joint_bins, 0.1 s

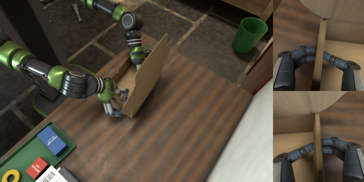R joints -6 -2 93 45 -59 67, 577 -107 25, 61 2 -79, 3 -100 -1, 14, tips 0 -18 128, 12 14 128, -12 14 128. L joints -7 -3 93 40 -55 73, 574 122 16, 60 7 -80, 6 -100 -4, 9, tips 0 14 130, 12 -12 130, -12 -12 130. Torso joints 653. Base. Camera 799 -376 745, -27 44 -86, 85 53 1

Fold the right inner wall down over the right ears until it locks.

128 128 128 128 128 128 1 128 121 132 128 132 130 128 132 130 128 128 128 128 128 128 14 128 128 128 128 128 128 128 128 128 128 128 128 128
